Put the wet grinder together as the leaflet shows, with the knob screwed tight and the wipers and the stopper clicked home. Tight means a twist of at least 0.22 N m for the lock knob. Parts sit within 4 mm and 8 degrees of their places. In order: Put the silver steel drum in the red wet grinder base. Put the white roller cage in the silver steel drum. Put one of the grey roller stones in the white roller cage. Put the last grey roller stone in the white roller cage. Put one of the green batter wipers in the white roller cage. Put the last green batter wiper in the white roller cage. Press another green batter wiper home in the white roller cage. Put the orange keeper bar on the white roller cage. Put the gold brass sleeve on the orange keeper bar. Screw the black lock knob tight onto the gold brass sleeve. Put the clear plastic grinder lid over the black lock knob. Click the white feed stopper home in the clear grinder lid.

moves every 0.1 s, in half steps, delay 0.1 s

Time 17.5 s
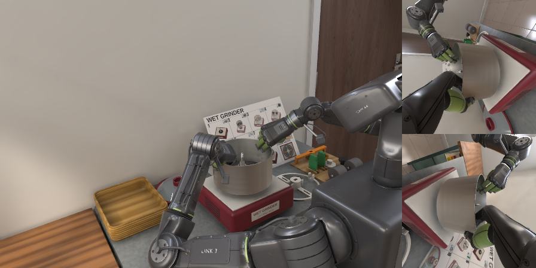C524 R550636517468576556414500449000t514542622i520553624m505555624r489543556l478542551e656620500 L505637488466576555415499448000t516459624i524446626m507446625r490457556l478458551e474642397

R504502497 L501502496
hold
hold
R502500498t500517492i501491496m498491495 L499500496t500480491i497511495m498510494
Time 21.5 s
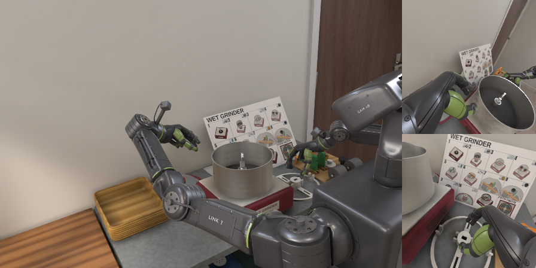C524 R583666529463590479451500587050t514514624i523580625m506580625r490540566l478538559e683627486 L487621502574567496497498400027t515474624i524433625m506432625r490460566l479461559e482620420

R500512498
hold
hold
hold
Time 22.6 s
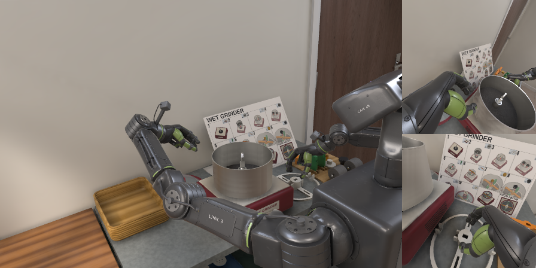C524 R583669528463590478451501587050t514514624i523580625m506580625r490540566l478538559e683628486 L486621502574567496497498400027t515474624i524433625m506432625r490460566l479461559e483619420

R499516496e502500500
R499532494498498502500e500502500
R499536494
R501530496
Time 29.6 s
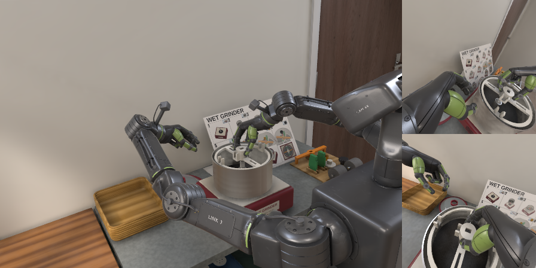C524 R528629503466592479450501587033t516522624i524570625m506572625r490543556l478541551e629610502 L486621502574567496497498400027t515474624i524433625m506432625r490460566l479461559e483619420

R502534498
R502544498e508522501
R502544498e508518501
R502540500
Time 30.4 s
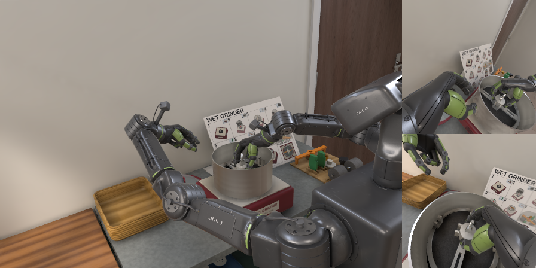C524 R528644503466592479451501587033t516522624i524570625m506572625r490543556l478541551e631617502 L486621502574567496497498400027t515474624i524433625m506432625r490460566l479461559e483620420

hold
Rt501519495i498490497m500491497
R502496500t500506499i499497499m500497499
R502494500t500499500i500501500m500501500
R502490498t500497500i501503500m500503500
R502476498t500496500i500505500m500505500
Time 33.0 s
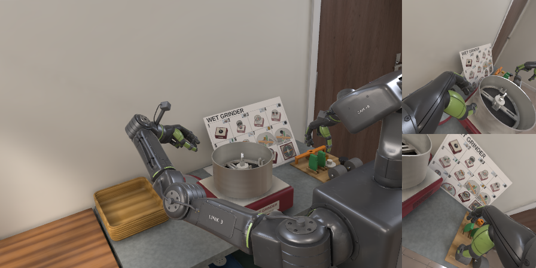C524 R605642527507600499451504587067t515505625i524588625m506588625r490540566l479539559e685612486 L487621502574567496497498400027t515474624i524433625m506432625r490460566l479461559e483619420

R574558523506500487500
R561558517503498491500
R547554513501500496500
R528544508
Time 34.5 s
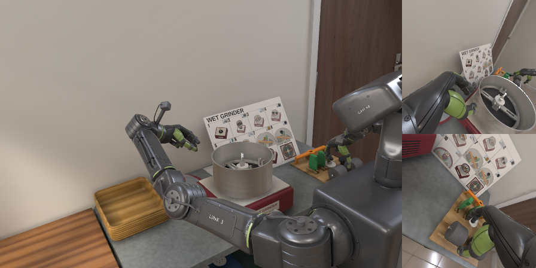C524 R626664534517598504451505587067t515505625i524588625m506588625r490540566l479539559e697615475 L487621502574567496497498400027t515474624i524433625m506432625r490460566l479461559e483619420

hold
R499514496
R499532496
R499538496
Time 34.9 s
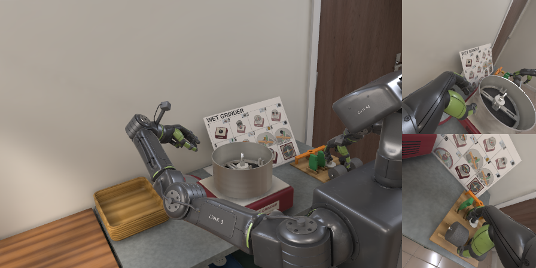C524 R626665534517598504451505587067t515505625i524588625m506588625r490540566l479539559e697615475 L487621502574567496497498400027t515474624i524433625m506432625r490460566l479461559e483619420

R499534496
R499528496
R500522498
R500514498
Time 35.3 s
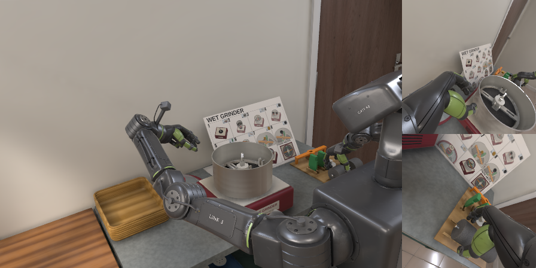C524 R626673534517598504451505587067t515505625i524588625m506588625r490540566l479539559e697617475 L487621502574567496497498400027t515474624i524433625m506432625r490460566l479461559e483619420

R499506496500502500500
hold
R500498498
R500498498
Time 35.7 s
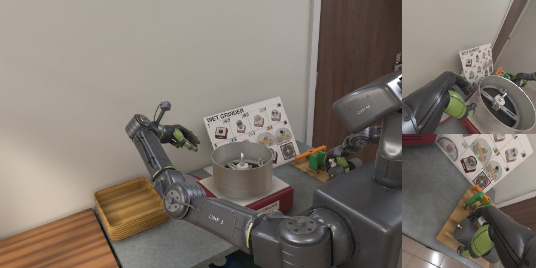C524 R626675534517598504451505587067t515505625i524588625m506588625r490540566l479539559e697617475 L487621502574567496497498400027t515474624i524433625m506432625r490460566l479461559e483619420

hold
Rt500504500i500495500m500495500
hold
Rt500504500i500495500m500495500
Rt500504500i500495500m500495500
Rt500504500i500495500m500495500
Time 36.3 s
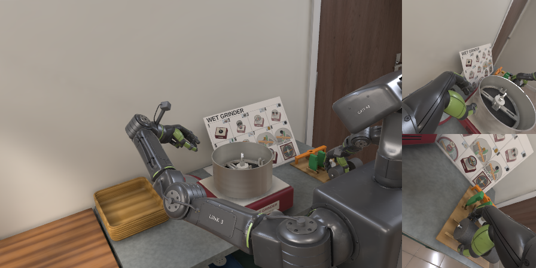C524 R626676534517598504451505587059t515509625i524583625m506583625r490540566l479539559e697617475 L487621502574567496497498400027t515474624i524433625m506432625r490460566l479461559e483619420

Rt500504500i500495500m500499500
Rt500507500m500497500
Rt501525496i499489498m500489497r500500498l500500498
Rt503540490i498481497m499481495r500500497
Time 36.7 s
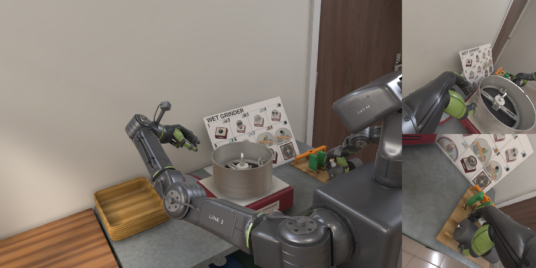C524 R626676534517598504451505587054t515511625i524580626m506580625r490540566l479539559e697617475 L487621502574567496497498400027t515474624i524433625m506432625r490460566l479461559e483619420

Rt504544487i498479496m499479494l501500497
R498494498t504545486i498476495m499477493r500500497
R498478498t504544486m500476493r500500497l501501498
R495458497l500500498
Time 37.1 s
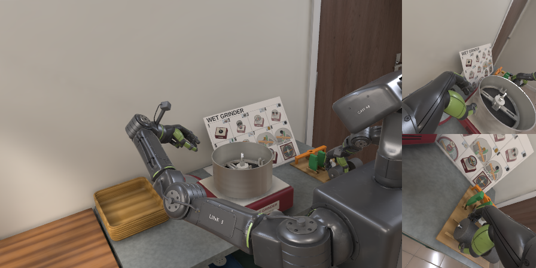C524 R626675534517598504451505587051t515513625i524579625m506580625r490540562l479540556e696617475 L487621502574567496497498400027t515474624i524433625m506432625r490460566l479461559e483619420

R478436491r500500497l500500498
R459422482
R442416477r500501497l500501498e467490537
R431420474500498500500e454486545
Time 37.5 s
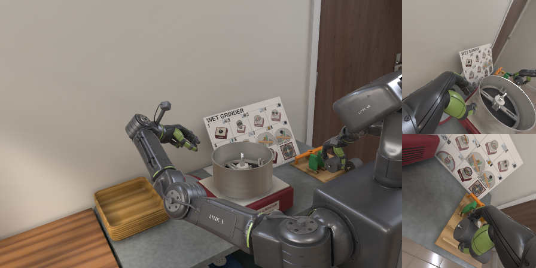C524 R621664532517598504451505587051t516513625i525579625m507579625r490540559l479540554e694616477 L487621502574567496497498400027t515474624i524433625m506432625r490460566l479461559e483619420

R425424471
R422428469r500501499l500501498
R418430468
R418434468
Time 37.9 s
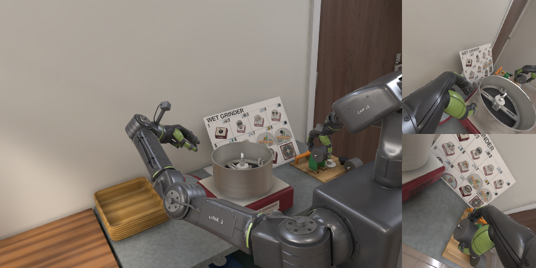C524 R603646526517599504451505587051t516513625i525579625m507579625r490541557l478541552e683613488 L487621502574567496497498400027t515474624i524433625m506432625r490460566l479461559e483619420

R416436468r500501499
R414438467
R414440465e406464531
R414444467500498500500e408462522
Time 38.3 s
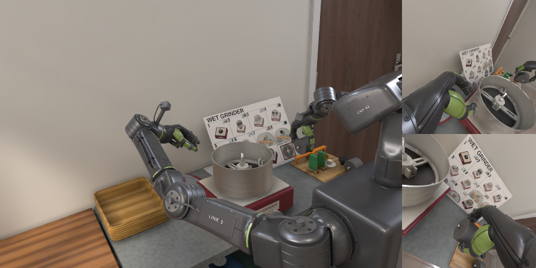C524 R584633519517599504451505587051t516513625i525579625m507579625r490542556l478542551e664608498 L486621502574567496497498400027t515474624i524433625m506432625r490460566l479461559e483619420

R412446467e403462515
R412448465e406450504
R412450465e408440494
R409454463e405450488
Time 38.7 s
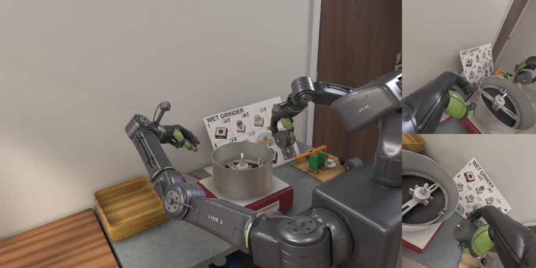C524 R565622513517598504450505586051t516513625i525579625m507579625r490542556l478542551e643598501 L486621502574567496497498400027t515474624i524433625m506432625r490460566l479461559e483619420

R407460464502498500500e406454482
R405464464e411452473
R405470464e408462468
R405480464e407478464
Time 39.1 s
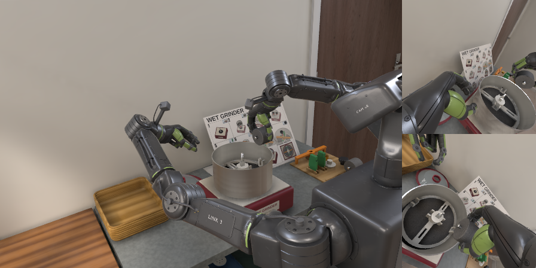C524 R543615506517598504449505586051t516513625i525579625m507579625r490542556l478542551e623587497 L486621502574567496497498400027t515474624i524433625m506432625r490460566l479461559e483619420

R405494462e407490462
R409510463e413500461
R424532469
R442550479
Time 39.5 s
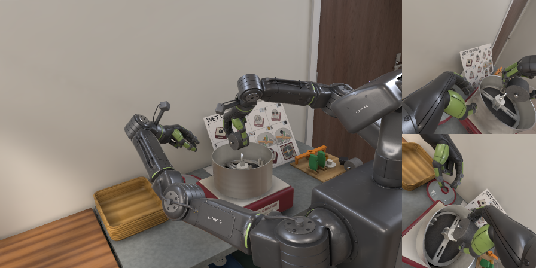C524 R522616498518598504449505586051t516513625i525579625m507579625r490542556l478542551e602584489 L486621502574567496497498400027t515474624i524433625m506432625r490460566l479461559e483619420

R466556487
R485556492
R495542495
R500526498
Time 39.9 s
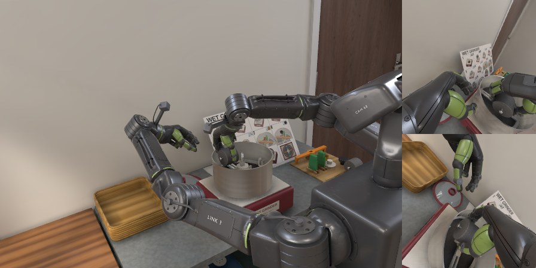C524 R515629496518598504449505586051t516513625i525579625m507579625r490542556l478542551e594590486 L486621502574567496497498400027t515474624i524433625m506432625r490460566l479461559e483619420

R502512498t505545485r499501499
R504504499
R504502499
R504502499
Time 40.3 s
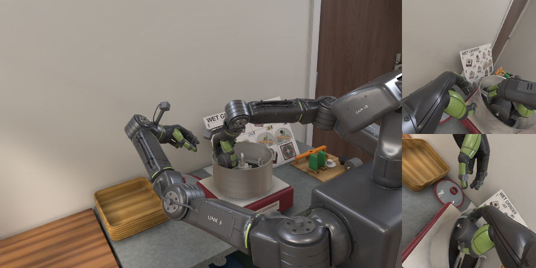C524 R515632495517598505449505586051t517513625i525579625m507579625r490543556l478542551e594593487 L486621502574567496497498400027t515474624i524433625m506432625r490460566l479461559e483619420

R504500499
R504498499
hold
R502498498
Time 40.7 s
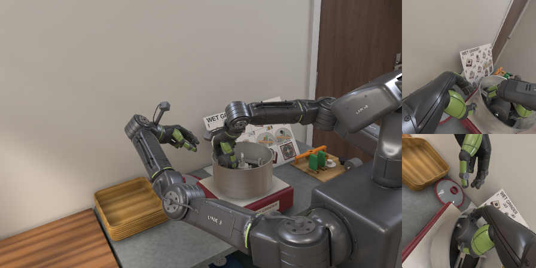C524 R515633495517598505449505586051t517513625i525579625m507579625r489543556l478542551e594594487 L486621502574567496497498400027t515474624i524433625m506432625r490460566l479461559e483619420

hold
hold
R504494499
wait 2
Rt502544485
R504496499
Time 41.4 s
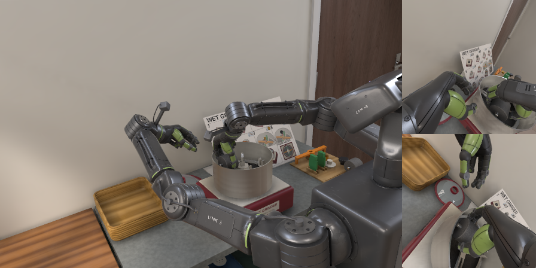C524 R515633495517598505449505586051t517513625i525579625m507579625r489543556l478542551e594594487 L486621502574567496497498400027t515474624i524433625m506432625r490460566l479461559e483619420

R506496501
hold
hold
hold
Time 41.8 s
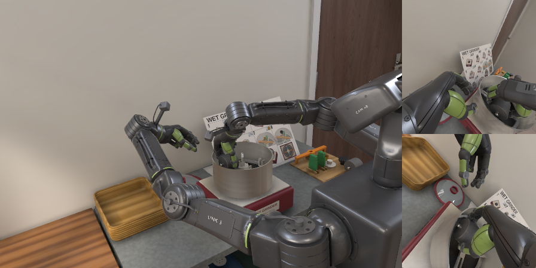C524 R515633496517598505449505586051t516513624i525579625m507579625r489543556l478542551e594594488 L486621502574567496497498400027t515474624i524433625m506432625r490460566l479461559e483619420

R506498499498498500500
R510502500496496503500
R508504501
R506504501
R504508499e500500500
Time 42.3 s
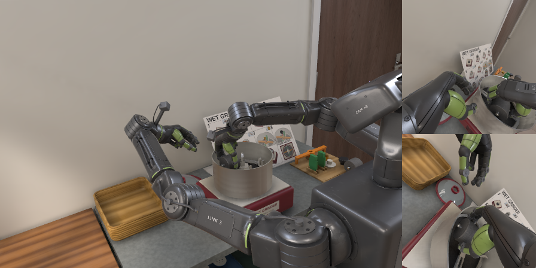C524 R516634496516599503448506585051t516513624i525579625m507579625r489543556l478542551e596595489 L486621502574567496497498400027t515474624i524433625m506432625r490460566l479461559e483619420

R502514498
R502522498
R504528499
R504524499
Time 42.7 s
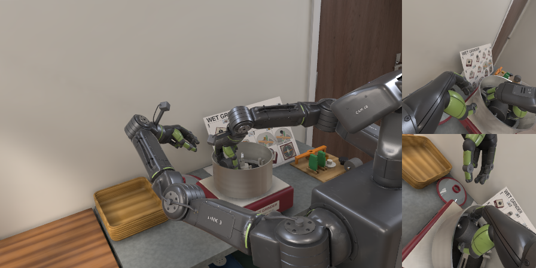C524 R516639496516599503448506585051t516513624i525579625m507579625r489543556l478542551e596596489 L486621502574567496497498400027t515474624i524433625m506432625r490460566l479461559e483619420

R504518499
R504518499
R504520499
R502514500
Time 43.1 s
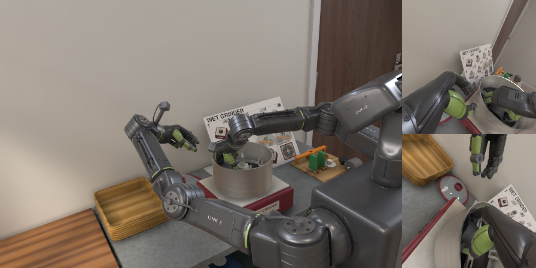C524 R516644496516599503448506585051t516513624i525579625m507579625r489543556l478542551e596599490 L486621502574567496497498400027t515474624i524433625m506432625r490460566l479461559e483619420

R502508500
hold
hold
hold
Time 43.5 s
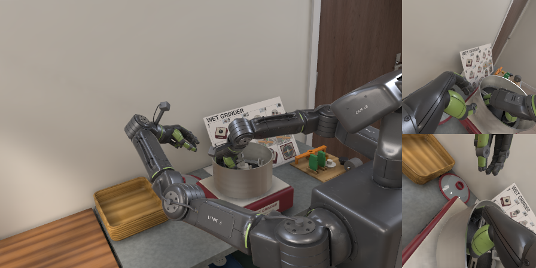C524 R516647496516599503448506585051t516513624i525579625m507579625r489543556l478542551e596601491 L486621502574567496497498400027t515474624i524433625m506432625r490460566l479461559e483619420

R504498499t501524496i498488498m499488497
R504496499t500501500i500500501m500499500
Rt500498500i500502500m500502500
R504492499t500497500i500504500m500504500
R504474499t500490499i500510499m500510500r500499502l500499501
R504454499t499491499i500510499m500510499r501497503l501497503
